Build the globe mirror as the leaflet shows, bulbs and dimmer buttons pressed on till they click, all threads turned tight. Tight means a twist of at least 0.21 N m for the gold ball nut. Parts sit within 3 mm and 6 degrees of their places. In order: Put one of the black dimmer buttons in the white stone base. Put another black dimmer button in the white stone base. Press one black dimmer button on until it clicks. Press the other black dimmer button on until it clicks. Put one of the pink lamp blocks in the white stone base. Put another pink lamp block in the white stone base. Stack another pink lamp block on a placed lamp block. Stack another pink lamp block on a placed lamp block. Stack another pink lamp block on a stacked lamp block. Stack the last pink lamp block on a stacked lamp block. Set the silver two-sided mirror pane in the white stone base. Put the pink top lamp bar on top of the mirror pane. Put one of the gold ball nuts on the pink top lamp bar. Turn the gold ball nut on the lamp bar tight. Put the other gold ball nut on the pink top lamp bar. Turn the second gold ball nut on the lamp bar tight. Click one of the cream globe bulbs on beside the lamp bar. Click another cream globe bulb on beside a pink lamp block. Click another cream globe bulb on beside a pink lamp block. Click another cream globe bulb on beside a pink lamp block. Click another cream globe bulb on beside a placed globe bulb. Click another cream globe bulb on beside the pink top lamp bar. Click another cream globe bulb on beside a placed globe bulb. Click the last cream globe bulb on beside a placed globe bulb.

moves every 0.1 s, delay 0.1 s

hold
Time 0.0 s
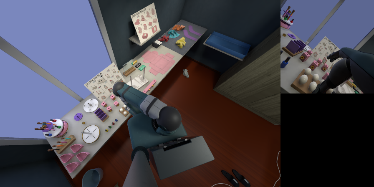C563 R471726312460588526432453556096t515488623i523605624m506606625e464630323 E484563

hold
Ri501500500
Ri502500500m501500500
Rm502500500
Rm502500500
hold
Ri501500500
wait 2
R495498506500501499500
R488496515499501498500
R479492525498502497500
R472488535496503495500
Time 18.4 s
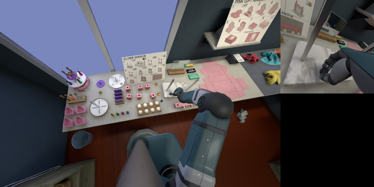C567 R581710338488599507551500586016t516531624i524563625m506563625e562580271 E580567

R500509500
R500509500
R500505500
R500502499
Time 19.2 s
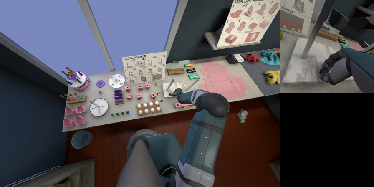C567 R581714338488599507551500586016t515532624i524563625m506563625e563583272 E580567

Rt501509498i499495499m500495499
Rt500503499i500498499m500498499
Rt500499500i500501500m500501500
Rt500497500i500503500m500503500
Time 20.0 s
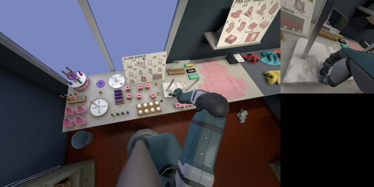C567 R581714338488599507551500586033t515523624i524572625m506572625e563583272 E580567

hold
hold
R500498500
R500489499
R497480495500499499500
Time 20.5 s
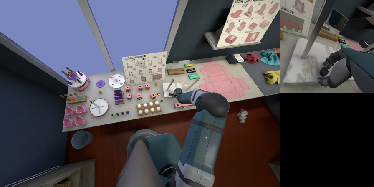C567 R581713338488599507551500586038t515521624i524574625m506574625e563582272 E580567

R488479483499495497500
R478484471498491495500
R469490467498485492500
R462495470497479489500
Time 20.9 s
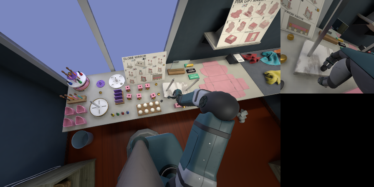C567 R575705329494600505542498591038t515521624i524574625m506574625e560573269 E580567

R457498483496472485500
R454500497496467482500
R458506504497469483500
R466512505498474486500
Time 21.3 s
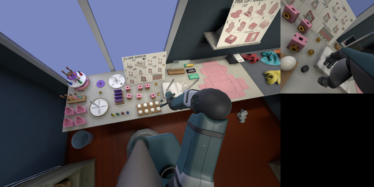C567 R556705323519598503493498600038t515521624i524574625m506574625e548568270 E580567

R480517504499485492500
R492518502
R497512500
hold
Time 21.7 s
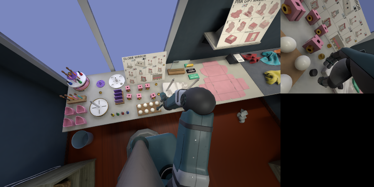C567 R551712324525597505479500598038t515521624i524574625m506574625e544574273 E580567

hold
R499499500500500500500
R500501500
R499506499
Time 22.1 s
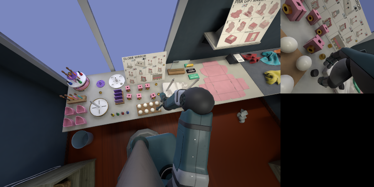C567 R551712324525597505479500598038t515521624i524574625m506574625e544574273 E580567

R498512497
R498516497
R499516498
R500515499
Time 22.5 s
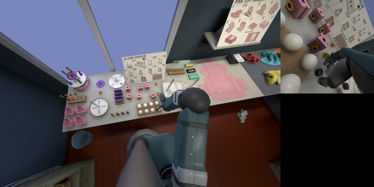C567 R550717323525597505479500598038t515521624i524574625m506574625e544578275 E580567

R500512500
R500507499
hold
hold
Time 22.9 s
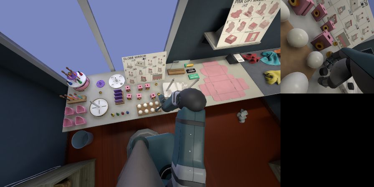C567 R550722323525597505479500598038t515521624i524574625m506574625e544583277 E580567

hold
Rt500506500i499495500m500495500
hold
Ri500495500m500495500
Rt500504500i500495500m500494500
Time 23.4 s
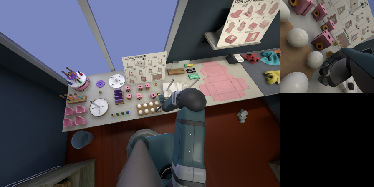C567 R550722323525597505479500598029t515525624i524569625m506569626e545583277 E580567

Rt500504500i500495500m500494500
Rt500504500i500495500m500494500
Rt500504500i500495500m500494500
Rt500499500i500495500m500500499
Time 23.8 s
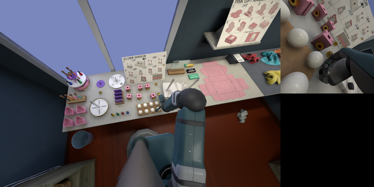C567 R550722323525597505479500598019t515529624i524563625m506563626e545583277 E580567

Ri500495500
Rt500505499i500499500m500496499
Rt501512498i499498499m500493499
Rt501511498i499499499m500495499
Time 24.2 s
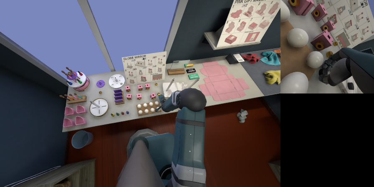C567 R550722323525597505479500598018t515529625i524561626m507562626e545583277 E580567

R500494500t501510497i499497498m499495498
R500484500t501510497m499494497
R506475502i500496498
R516471505500503500500t500510497
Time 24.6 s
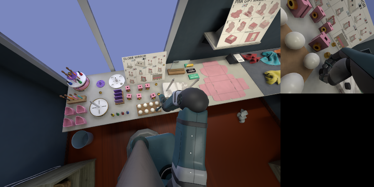C567 R550717323525597505479500598017t516530624i524561625m506562625e544580275 E580567

R528474509500506500500t500511497i499496499m500494498
R540482513500508500500
R547489516500509500500
R550491516500509500500t500512497i499495499m500493497
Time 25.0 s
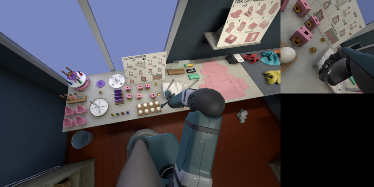C567 R564707328526597503489500599017t516530624i523561625m506562626e550572271 E580567

R550492515500509500500t500513497m500492497
R550493515500508500500
R549496515500508500500t500514496
R547499515501507500500
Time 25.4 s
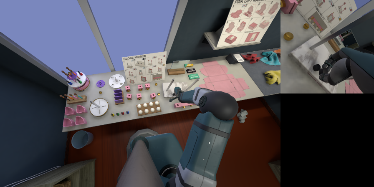C567 R588704336525597498504501600016t516530624i523561625m506562626e562575269 E580567

R536504511501505499500
R520511505
R507512501500501500500
hold
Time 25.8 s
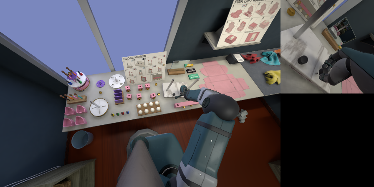C567 R598707339525597497509500600016t515530624i523561625m506562626e567579269 E580567

R500501499
R500500499
hold
R500502500
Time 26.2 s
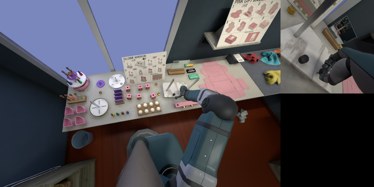C567 R598708339525597498509500600016t515530624i523561625m506562626e567581270 E580567

R501505500500499499500
R501508500
R500508500
R500508500
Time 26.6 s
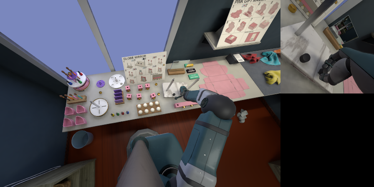C567 R598711339526597498508500600016t515530624i523561625m506562626e568583270 E580567

R500508500
R500506500
hold
hold
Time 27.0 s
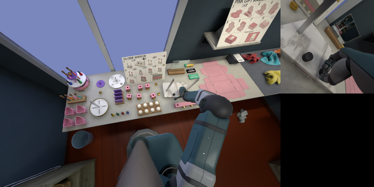C567 R598714339526597498508500600016t515530624i523561625m506562626e568586271 E580567

Rt500513496m500491496
R500500500
Rt500507498i500497499m500495498
Rt500501500i500501500m499500500
Rt500498500i500503500m499502500
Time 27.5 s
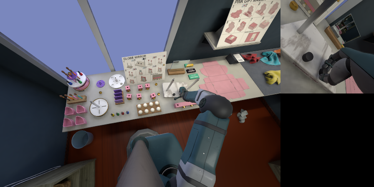C567 R598714339526597498508500600017t515529624i524561625m507562626e568586271 E580567

Rt500496500i500505500m500504500
Rt500493500i500508500m500509500
Rt500495500m500507500
Rt500498500
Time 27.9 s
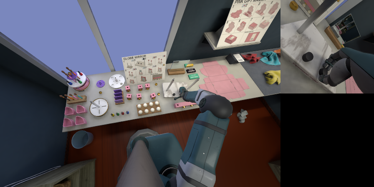C567 R598714339526597498508500600026t515525625i524567625m506567626e568586271 E580567

Ri500501500
R500499500500502502500
R501496499501507505500m500499500
R502494499502511508500
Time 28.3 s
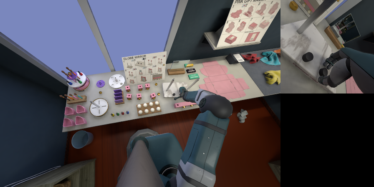C567 R598714339525597497509500600033t515523625i524570625m506571626e568586271 E580567

R502494499503512509500
R502493499503513509500
R502493499503513509500
R502493499503513509500
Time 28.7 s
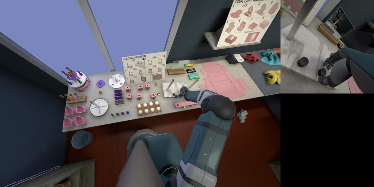C567 R598711339510599498529499596032t515523625i524570625m506570626e569583269 E580567

R502495498502511508500
R501496499502507505500
R501498500501503502500
hold
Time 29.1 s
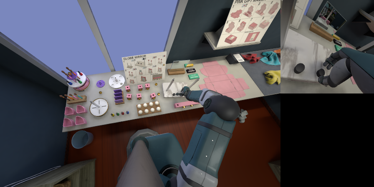C567 R598709339500600500543499590032t515523625i524570625m506570626e569581269 E580567

hold
hold
Rt500506500i500495500m500494500
hold
Rt500505500i500495500m500494500
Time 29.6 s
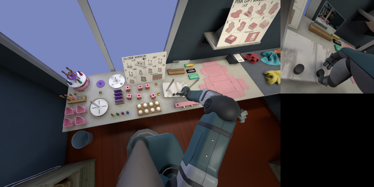C567 R598709339500600500543500590030t515524625i524569625m506569626e569581269 E580567

Rt500505500i500495500m500494500
Rt500505500i500495500m500494500
Rt500505500i500495500m500494500
Rt500505500i500495500m500494500
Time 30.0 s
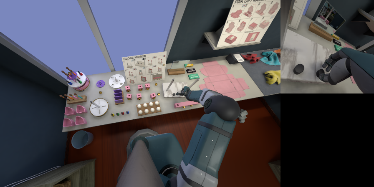C567 R598709339500600500543500590013t515532625i524562625m506559626e569581269 E580567

Rt500505500i500495500m500494500
Rt500505500i500495500m500494500
Rt500505500i500494500
Rt500505500i500494500m500497499
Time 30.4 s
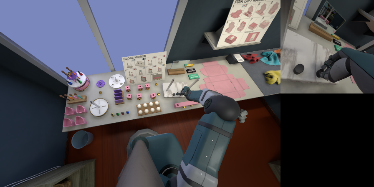C567 R598709339500600500543500590002t516537625i524556626m506553626e569581269 E580567

Rt500503499i500498499m500498499
R500502500t500507497i499496498m500497498
R500507500t501511496i499495498m500495497
R500510500
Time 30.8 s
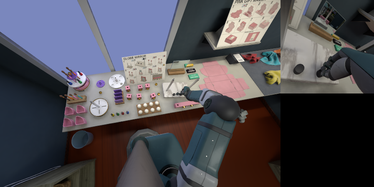C567 R598710339500600500543500590000t516542624i524551625m506550625e570583269 E580567

R500510499t500503500i500499500m500499500
R499511498t500504499i499499500m499498500
R499514498t501509497i499497499m499496498
R500515499t501512495i498495498m499495497
